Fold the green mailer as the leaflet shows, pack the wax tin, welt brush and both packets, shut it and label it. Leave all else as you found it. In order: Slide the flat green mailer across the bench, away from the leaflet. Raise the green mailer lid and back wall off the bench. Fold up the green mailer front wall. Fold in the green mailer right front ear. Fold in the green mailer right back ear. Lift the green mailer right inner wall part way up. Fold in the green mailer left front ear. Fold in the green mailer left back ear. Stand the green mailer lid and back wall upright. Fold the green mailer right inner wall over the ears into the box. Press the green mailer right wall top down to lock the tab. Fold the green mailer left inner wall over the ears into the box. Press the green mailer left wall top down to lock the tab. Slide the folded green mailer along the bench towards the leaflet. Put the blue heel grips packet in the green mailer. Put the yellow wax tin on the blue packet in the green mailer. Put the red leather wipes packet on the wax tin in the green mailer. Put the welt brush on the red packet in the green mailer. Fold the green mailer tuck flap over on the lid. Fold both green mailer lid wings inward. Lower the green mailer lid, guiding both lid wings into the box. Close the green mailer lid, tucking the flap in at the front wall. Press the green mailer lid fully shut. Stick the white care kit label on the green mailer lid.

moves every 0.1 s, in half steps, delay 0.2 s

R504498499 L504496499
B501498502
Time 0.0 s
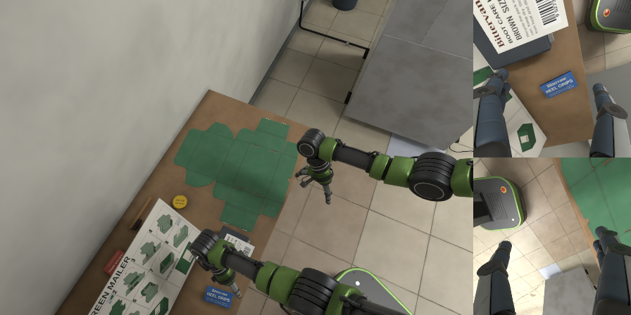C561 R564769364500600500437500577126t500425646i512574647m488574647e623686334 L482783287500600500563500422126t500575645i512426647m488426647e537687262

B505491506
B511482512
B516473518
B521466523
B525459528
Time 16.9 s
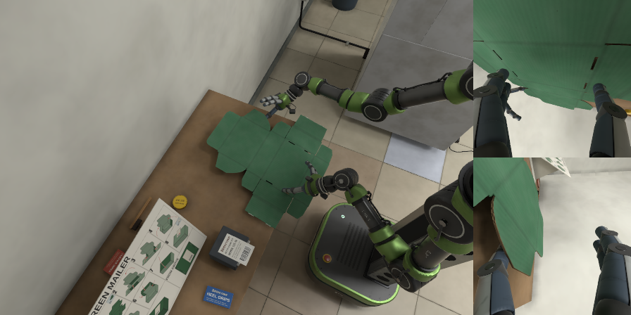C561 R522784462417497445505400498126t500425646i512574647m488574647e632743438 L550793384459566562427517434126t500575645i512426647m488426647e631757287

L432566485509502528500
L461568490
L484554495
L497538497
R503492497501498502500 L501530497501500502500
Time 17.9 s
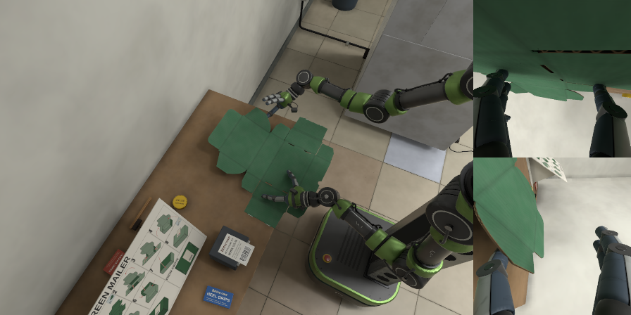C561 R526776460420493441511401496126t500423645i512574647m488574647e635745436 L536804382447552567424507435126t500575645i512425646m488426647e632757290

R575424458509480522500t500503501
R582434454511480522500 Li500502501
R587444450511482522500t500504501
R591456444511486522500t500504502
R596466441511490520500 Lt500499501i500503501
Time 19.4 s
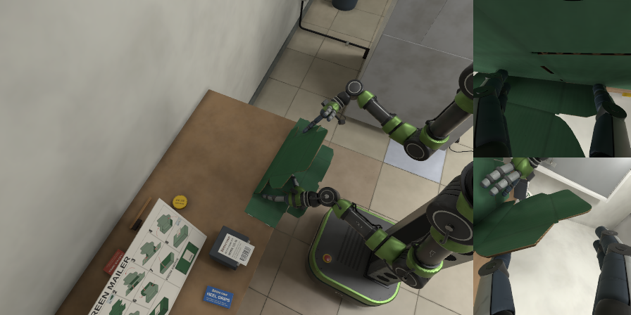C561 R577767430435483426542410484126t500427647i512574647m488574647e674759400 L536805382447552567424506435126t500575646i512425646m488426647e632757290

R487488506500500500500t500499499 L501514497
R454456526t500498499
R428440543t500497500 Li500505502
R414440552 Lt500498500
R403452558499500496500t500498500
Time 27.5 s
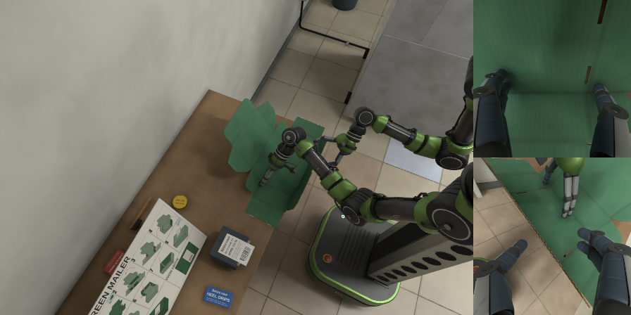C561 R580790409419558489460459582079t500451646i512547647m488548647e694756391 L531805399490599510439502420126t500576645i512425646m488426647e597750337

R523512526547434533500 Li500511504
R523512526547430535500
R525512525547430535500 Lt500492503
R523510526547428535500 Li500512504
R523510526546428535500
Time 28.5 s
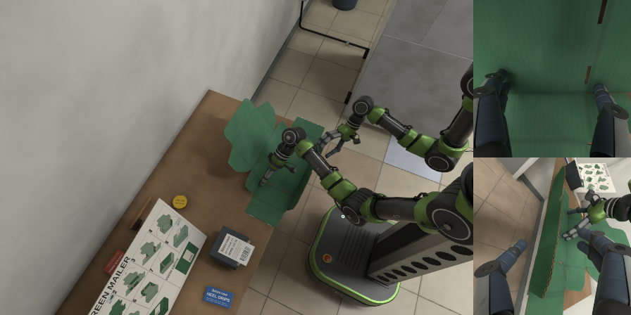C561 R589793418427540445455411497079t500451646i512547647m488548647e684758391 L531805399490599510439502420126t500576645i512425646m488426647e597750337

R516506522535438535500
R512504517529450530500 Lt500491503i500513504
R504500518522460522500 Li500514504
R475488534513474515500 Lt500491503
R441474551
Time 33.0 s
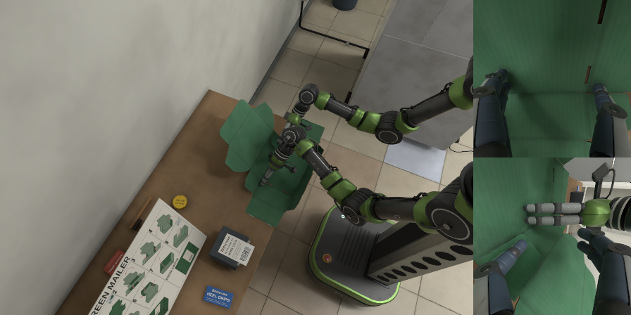C561 R542789426449540424494410457079t500452645i512547647m488548647e645754418 L531805399490599510439501420126t500575645i512425646m488426647e597751337

R569494593
R573504592 Lt500487504
R587512577 Li500522506
R597516558
R577512534
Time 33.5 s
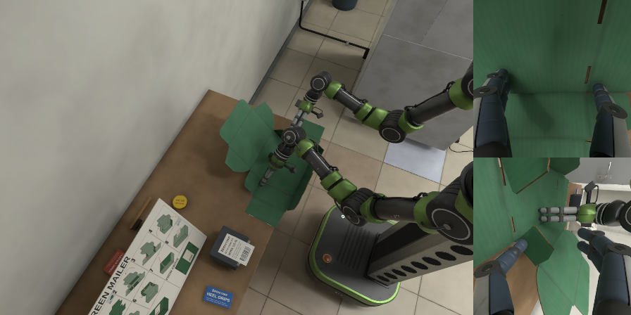C561 R557786442449540424494410457079t500451646i512547647m488548647e650755421 L531805399490599510439502420126t500575645i512426647m488426647e597751337

R547506516
Lt500487505
hold
Li500522505
hold
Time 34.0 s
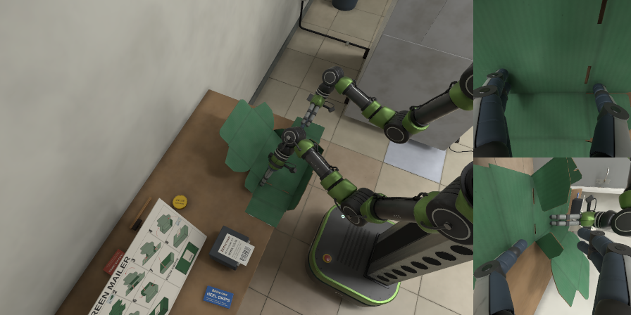C561 R569788448449540424494410457079t500451646i512547647m488548647e655756420 L531805399490599510439502421126t500575645i512426647m488426647e597751337

R507498496497502499500t500503500i500496500m500496500
R543490484484510497500t500511500i500488500m500489500 Lt500486505
R586482467466518494500m500488500 Li500522506
R622488455455522492500t500511500i500488500m500488500
R637502450449524492500t500503499i500497499m500497499 L503520495
R632538458451528499500t500513497i500490498m500491498
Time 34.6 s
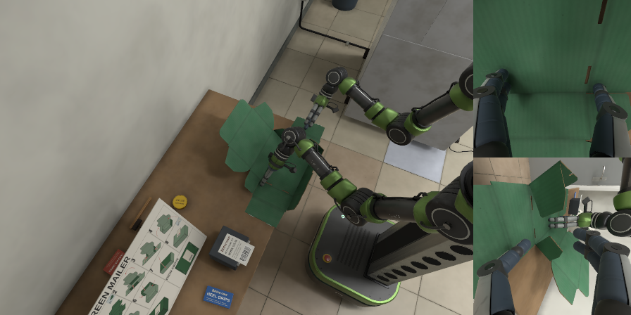C561 R576786445445533423490406467060t500461646i512537647m488538647e662758415 L531805399490599510439502420126t500575645i512426646m488426647e597751337

R616574468458534508500t500502500i500498500m500498500
R594610484472538516500t500511498i500491499m500491499
R571630497487542523500t500498501i500502501m500501501
R554644511501544527500
R541646522508548529500
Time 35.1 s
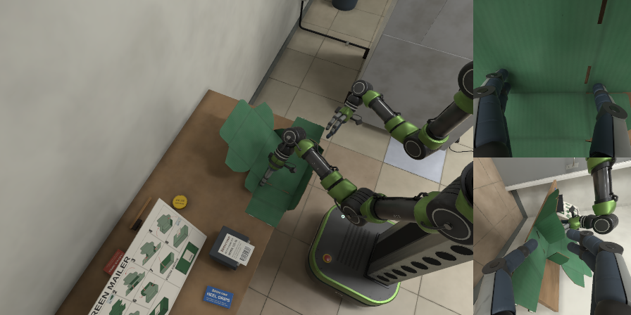C561 R599797439429510430489401497040t500471644i512528646m488529646e673759400 L531805399490599510439502420126t500575646i512426646m488426647e597750337

R521632531505554528500
R502610537497556522500
R489578535487552517500
R480548530482540510500
R471520527485522505500
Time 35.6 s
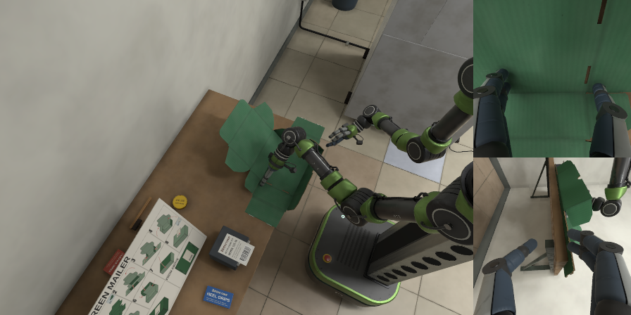C561 R604824446408492461509400498047t500468645i512532647m488532647e672759400 L531805399490599510439502420126t500575646i512426646m488426647e597750337

R463500527491508503500
R454488528497498503500 Li500523507
R456484525499494503500
R466486520
R480486511500496500500
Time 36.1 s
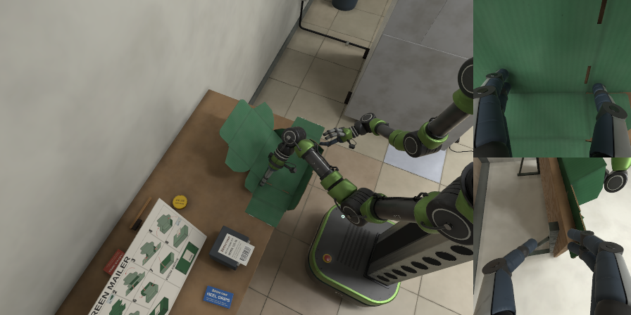C561 R598825452406486470513401504047t500468645i512532647m488532647e670759407 L531805399490599510439502421126t500575646i512426647m488426647e597750337

R491454505501492497500 Li500522506
R496412501504488492500
R494380494509480482500
R488364483516474473500
R477366468526468464500 Li500522505
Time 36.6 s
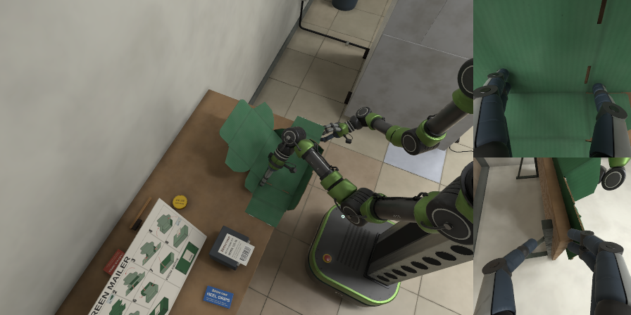C561 R595814453408490463509401503047t500468645i512532647m488532647e671759404 L531805399490599510439502421126t500575646i512426647m488426647e597751337

R465376457537462460500
R451390449547458459500
R437406445553456463500
R417424441558456470500
R399440437560456478500
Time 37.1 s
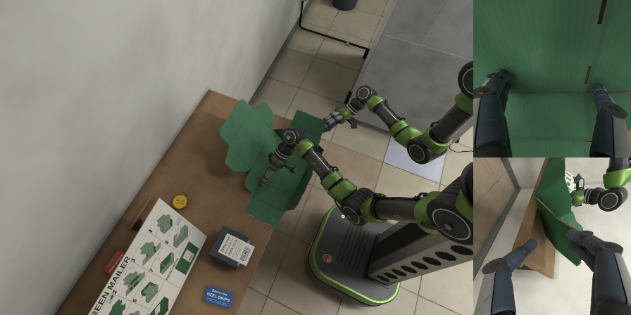C561 R588791445422525443485404478046t500468645i512531646m488532647e674759399 L531805399490599510439502421126t500575646i512426647m488426647e597750337

R384460436556456485500i500502500
R380474437550460492500
R408486453535472497500i500503501 Li500521505
R450494477519484500500
R498500520503492503500
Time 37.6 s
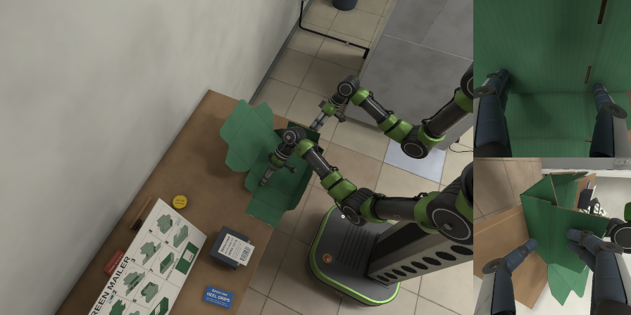C561 R568784434443555439487420441047t500468645i512531646m488532647e665759407 L531805399490599510439502421126t500575646i512426647m488426647e597750337

R532504557492496507500 Li500521506
R549514585488496508500
R555524595486496509500 Lt500487504
R556534599488496508500
R552540594488496508500i500500499
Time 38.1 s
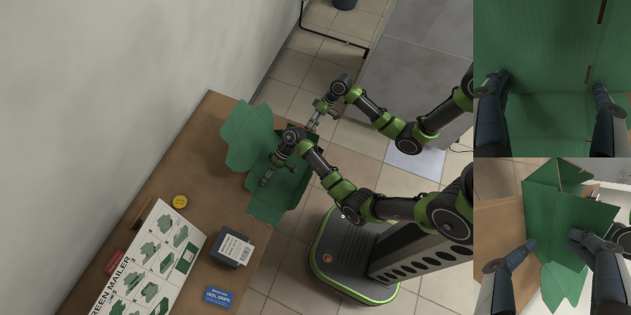C561 R571785441444552435492419442047t500468645i512533647m488532647e663758411 L531805399490599510439502421126t500575646i512426646m488426647e597750337

R539532567i500499499
hold
R509506514i500499500
hold
R500500500
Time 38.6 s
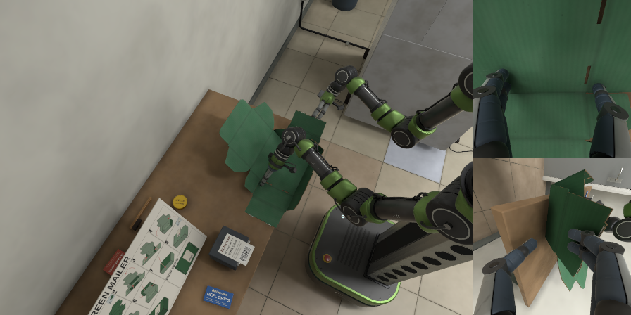C561 R579791456443545431497415447047t500468645i512532646m488532647e662758416 L531805399490599510439502421126t500575645i512426647m488426647e597751337

hold
R503496501t500495500i500504500m500504500 L503518495
R515474514504494499500t500494500i500506500m500506500 L503500495
R530444528510488499500 L507482489501500497500t500489502i500516503m500504499
R531416530520480497500t500497500 L520462453509492489500t500487500i500514500m500512499
R523400520528476497500 L536448412521482480500i500507498
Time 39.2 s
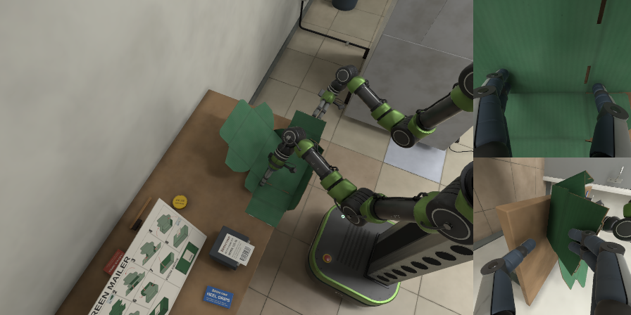C561 R580789457444546431497416446055t500463645i512536646m488535647e661757417 L531805399490599510439502421126t500571647i512430648m488426647e597751337

R500394494537472498500 L550436378534482474500t500493498i500504497m500511499
R477396470542472501500 L557434361542490473500t500491499i500508499m500512500
R455410448542472501500 L557438355544500475500t500490499i500510499m500513500
R442426433542476501500 L558446352544510475500t500495500i500504500m500506501
R434450421541482497500 L563464355544514468500t500483500i500513500m500514501
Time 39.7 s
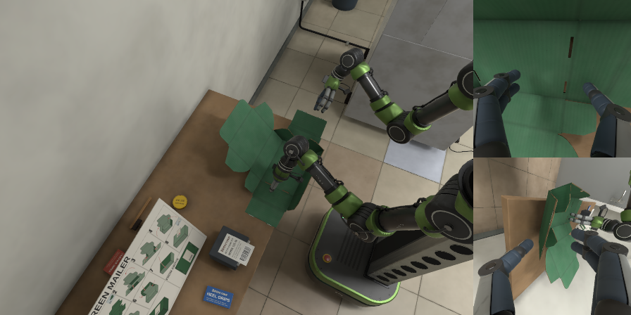C561 R582771458456561434507429430059t500461645i512537646m488537647e657756420 L538794381502596527448524418092t500555646i512447647m488445646e607757318

R433474413540490493500 L571486365546514461500t500496500i500503500m500503500
R440504408539500485500 L573512398552510455500t500487499i500511499m500511499
R446532408535508480500 L571530436562506452500t500505500i500497500m500497500
R456554411534516476500 L558534478568504458500i500496500m500497500
R461568416532522475500 L540530508570500468500m500495500
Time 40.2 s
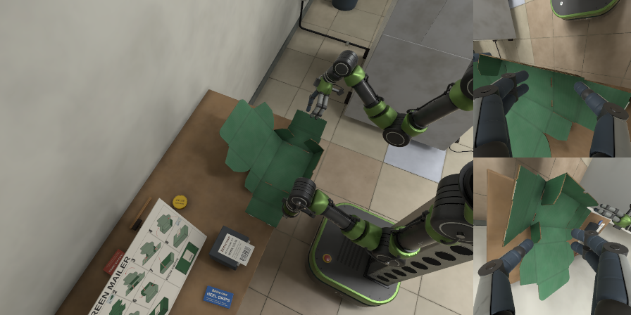C561 R569764443466580451510451413059t500461645i512537646m488537647e652756414 L552790356527579555453561436067t500541645i512458646m488457646e623759304

R466572417528526478500 L523518520561498482500
R470574415528528482500 L511510522550494492500
R469574413529524486500 L505502515533496497500
R467574414529518492500
R461578422530502494500
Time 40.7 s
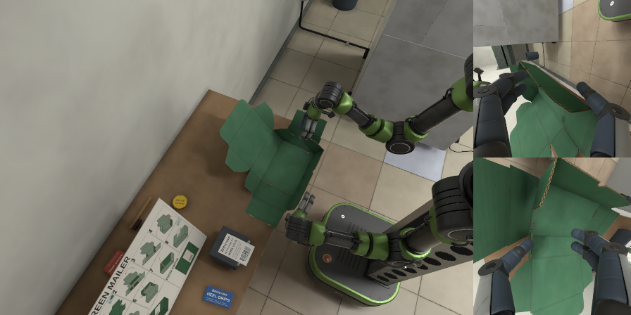C561 R562778427473593473489470405059t500461645i512537646m488537647e651757407 L558794357539544581466588468078t500548646i512453647m488453647e628759304

R459580434530486496500
R459578453527470493500
R465572470523462492500
R472558486516462492500
R482544496511468494500
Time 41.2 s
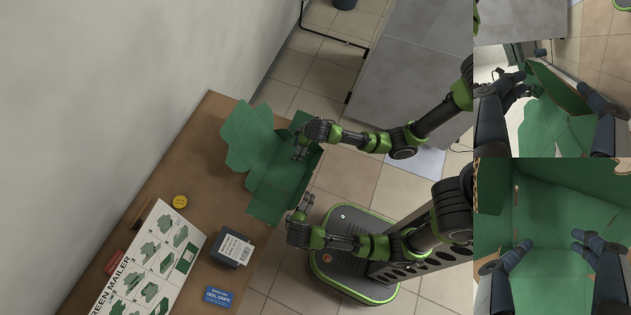C561 R554794414479597492493490401059t500461645i512537646m488537647e648756402 L558794358538540583466590472078t500548646i512453647m488453647e629759304

R489536499505478496500
R496534501
R500536500
R503534501
R503526501
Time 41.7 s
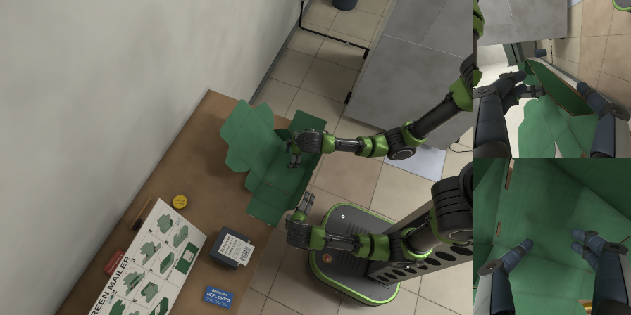C561 R550803413484598494510496401059t500461645i512537646m488537647e647756402 L558794358538540583466590472078t500548646i512453647m488453647e629759304

hold
R504520499
Ri500500501
Rt500498501
hold
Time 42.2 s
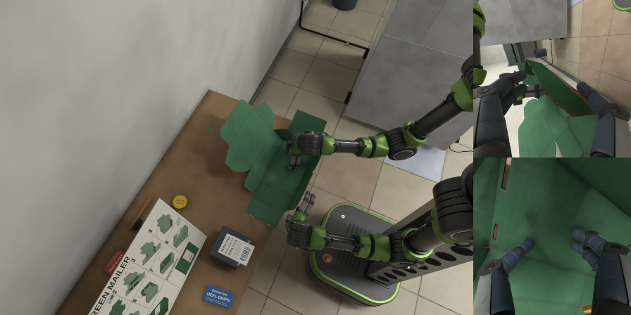C561 R550804413483598495510497401058t500462645i512538646m488537647e647756402 L559794358538540583466590472078t500548646i512453647m488453647e628759304

Rt500498502
hold
L499502503
Ri500501502
Rt500497501
hold
Rt500497501 L499500503
hold
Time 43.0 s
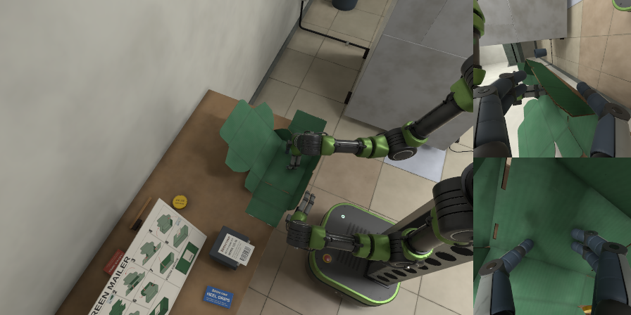C561 R550804413483598495510497401058t500462646i512537647m488537647e647756401 L559794358538540583466590472078t500548646i512453647m488453647e628759304

Ri500502501
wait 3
L480492509
Ri500503501 L443474519
Rt500496501 L420462539
L420458563
L442466585
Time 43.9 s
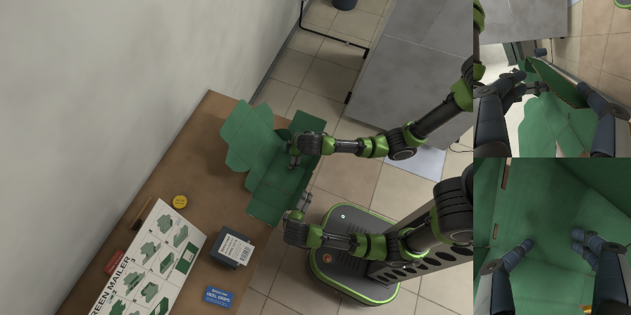C561 R550804413483598495510497401058t500462646i512537647m488537647e647756402 L552791360538540583466590472078t500548646i512453647m488453647e622759305

L470474599500498500500
Ri500504500 L503484602
L535496598
L561508583
L582520561
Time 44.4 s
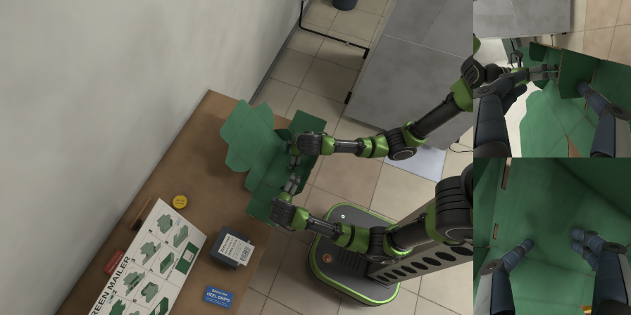C561 R550804413483598496510498401058t500462646i512537646m488537647e647756401 L548787380538541583466590472079t500549646i512453647m488453647e612759308

Rt500495501i500504501 L578524539
L555518520
L506502498t500500499
L451486474
L420480444
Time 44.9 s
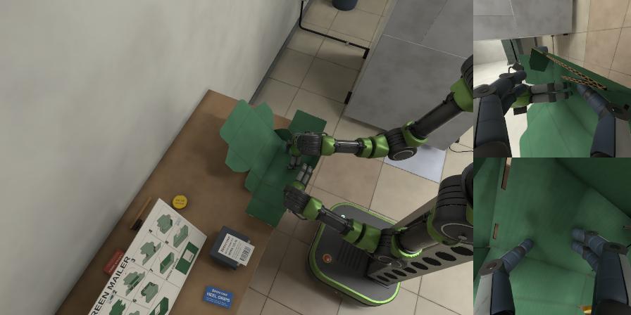C561 R550804413483598496510498401058t500462646i512537646m488537647e647756401 L559790386538540583466590472079t500549646i512453647m488453647e620759305

L418484411
Rt500494501 L417496403
L406504420t500500501
Ri500505502 L386510448
L367514475
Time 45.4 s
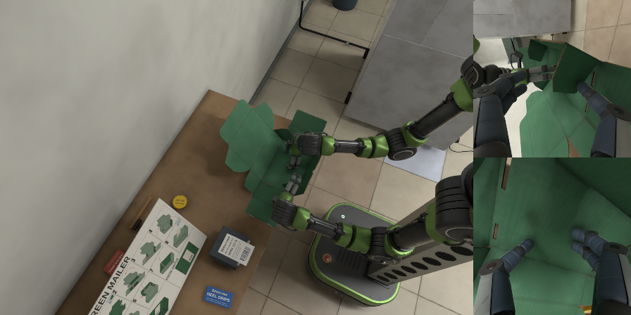C561 R550804413483598496510498401058t500462645i512537646m488537647e647756401 L543788371538540584467590472079t500549645i512453647m488453647e611759308

L358516497
L358516516
L360514536
Ri500506501 L365514551
L395516571
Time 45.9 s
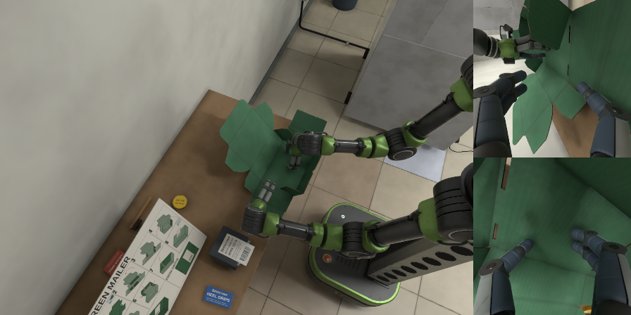C561 R550804413483598495510497401058t500462646i512537647m488537647e647756401 L516791370538539584467590473079t500549646i512453647m488453647e585752312

Rt500494501 L449518593
L504506581
Ri500507501 L543482540
L566460503
L585450491
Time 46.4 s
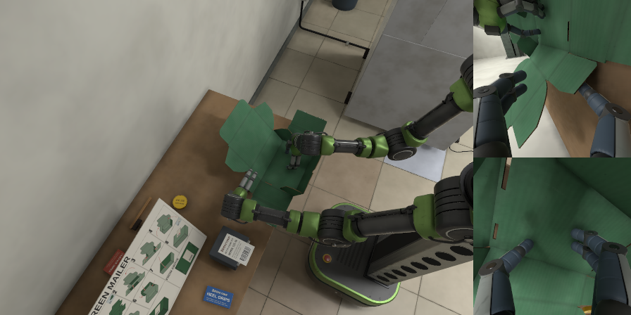C561 R550804413483598495510497401058t500462646i512537647m488537647e647756401 L506792384538540583466590472079t500549646i512453647m488453647e573746319

Rt500493501 L595454506
L597464531
L585480560
L569496580
Ri500508501 L544514593t500498500
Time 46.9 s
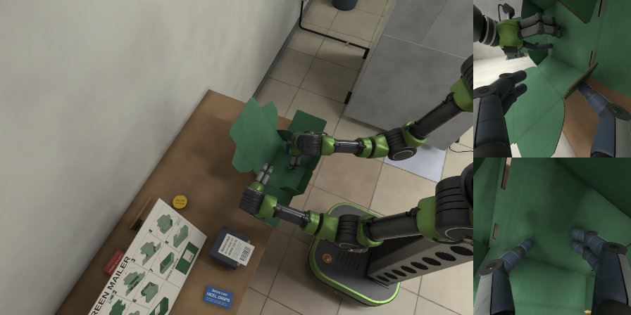C561 R550804413483598496510497401058t500462646i512537647m488537647e647756401 L523784386537541583466590471080t500550646i512453647m488453647e589753316

L518534597
L502540582
Rt500493501 L497530554
L498506507
Ri500508501 L500478456
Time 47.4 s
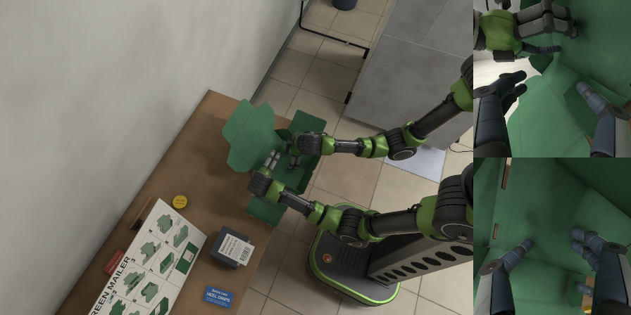C561 R550804413483598496510497401058t500462646i512537647m488537647e647756401 L528789403538540583466590472078t500548646i512453647m488453647e589752321

Rt500492501 L489466417
L466470398t500501499
L456486392
L458502387t500501500
Rt500492500 L478514385
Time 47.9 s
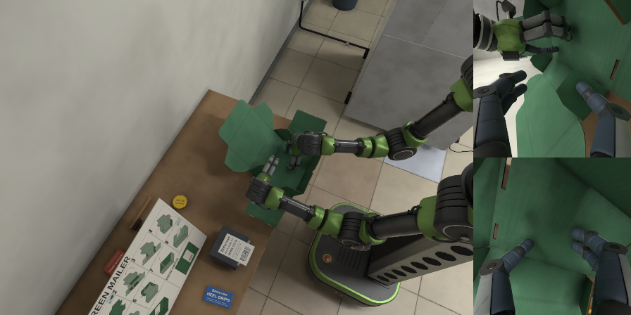C561 R550804413483598496510497401058t500462646i512537646m488537647e647756401 L523785387537540584466590472078t500548645i512453647m488453647e589753317

L504520380
Rt500491500 L519518399
Ri500509501 L520510434
Rt500492501
L505502490
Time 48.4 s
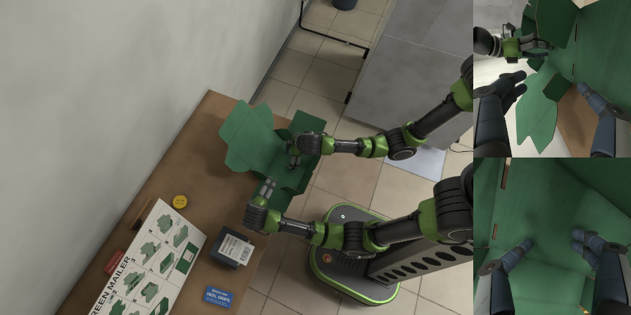C561 R550804413483598495510497401059t500461645i512537646m488537647e647756402 L523788368537540584466590472079t500549645i512453647m488453647e593755310

hold
hold
Rt500492502
Ri500510502 L493500504500496513500t500508500i500491500m500492500
L482502508502490537500t500517500i500483500m500483500
L474506511498484558500t500524500i500477500m500477500
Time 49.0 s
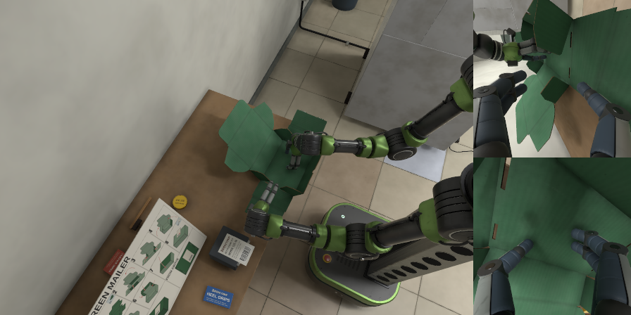C561 R550804413483598495510497401059t500461645i512538646m488537647e647756401 L524788367537540584466590472079t500549645i512452647m488452647e594755310

Rt500491501 L471506508492478572500t500523497i500478497m500477497
Ri500508501 L473504501483474575500t500524491i500475491m500475491
L478502491475472576500
L481500481467470572500
L485496473463472571500
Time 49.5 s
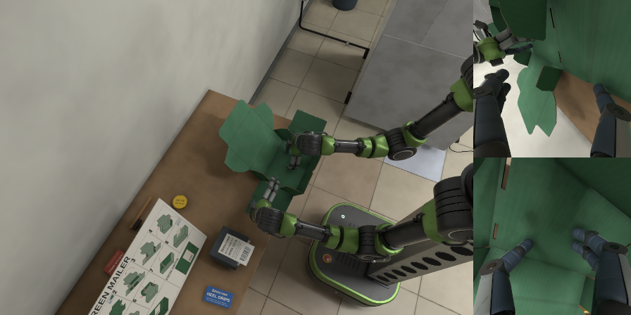C561 R550804413483598495510497401059t500461646i512538647m488537647e647756401 L517790367504556583435565459126t500585639i512417641m488416641e610759308

L486490471460474570500
L485482469458480571500
L487474473461486572500
L487466481462496576500
L491466497466510577500
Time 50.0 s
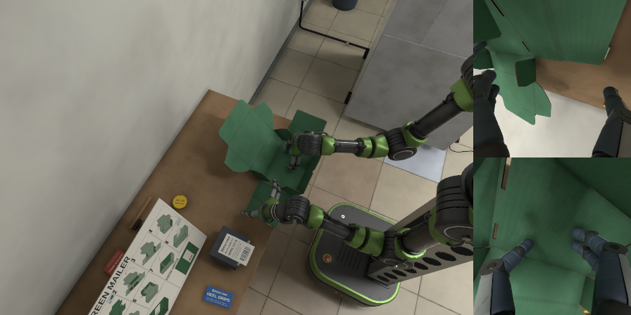C561 R550804413483598495510497401059t500461646i512538647m488537647e647756401 L513788361461567563424516436126t500588637i512412638m488412638e626759302

Ri500507500 L496468512472526573500
L500480525479540568500
L506492532487552561500
L511498532496558556500
Ri500504501 L513500525504560549500
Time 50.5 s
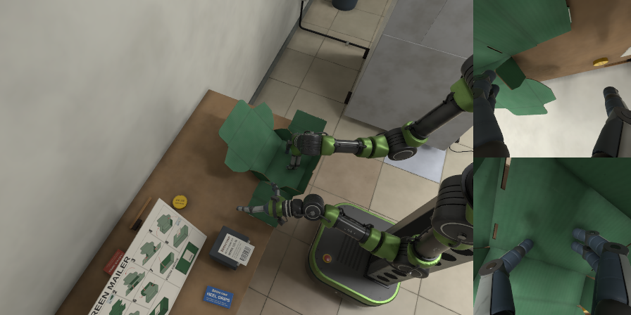C561 R550804413483598496510498401060t500461646i512540647m488537647e647756401 L511782362441553560420466451126t500588637i512412638m488412638e635758297

Rt500491500 L515490514513560546500
L516476503525560544500
Ri500503501 L521468499530564532500
L528474503528566509500
Rt500492501i500503501 L530494513519566481500
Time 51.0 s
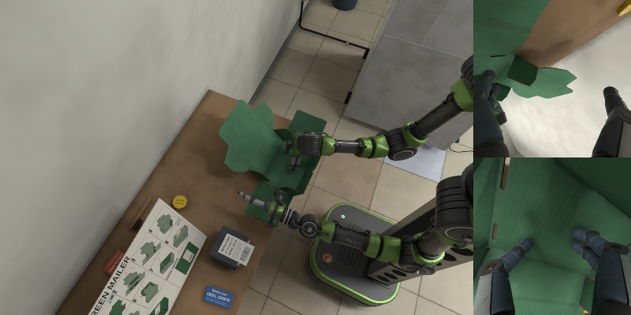C561 R550804413483598495510497401061t500460645i512540646m488537647e647756401 L514779365457529585420443479126t500588637i512412638m488412638e635758301

Ri500502501 L522516522506560454500
Rt500493501 L507532527494550437500
L492540532482540428500
L479542537475532424500
Ri500501501 L472544543468526424500
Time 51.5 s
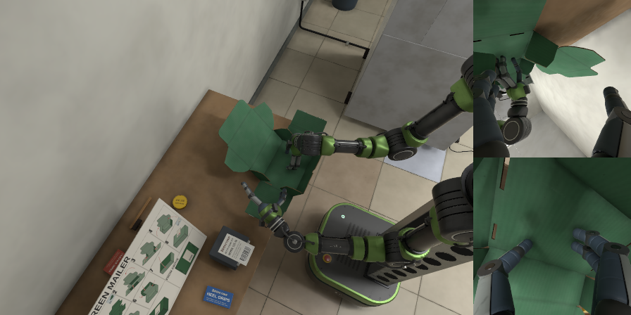C561 R550804413483598495510497401061t500460645i512539647m488537647e647756401 L519780369496528596408462507126t500588637i512412638m488412638e620759305

L472540547463526426500
Ri500500501 L476536554460528429500
Rt500494502 L485524556460532435500
L497514554461534441500
Ri500499501 L504502545467532452500
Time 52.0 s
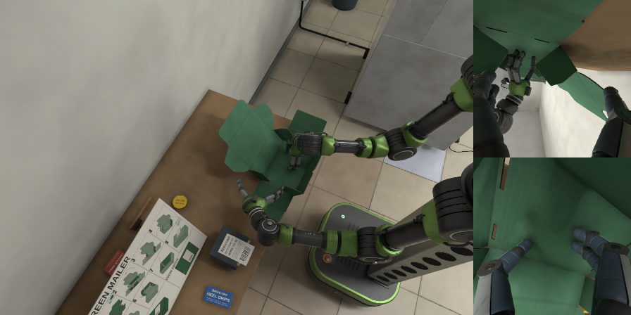C561 R550804413483598495510497401061t500460645i512539647m488537647e647756401 L515789377533540586405514529126t500588637i512412638m488412638e596756310

L512496536475530462500
Rt500494501 L515492533483524474500
Ri500498501 L520494534491516486500
L522498539496510495500
Ri500497501 L525500542499508498500
